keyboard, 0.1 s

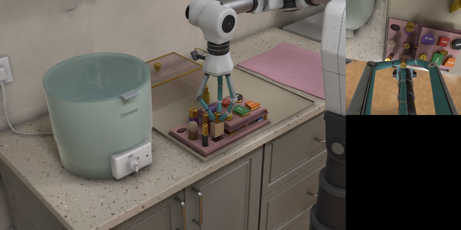R 102 776 1288, 0 100 0, 94 0 33, 13, tips 0 -14 199, 11 8 199, -9 6 199. Base. Camera 879, -2 51 86, 100 4 0

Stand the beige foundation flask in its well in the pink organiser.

> x13
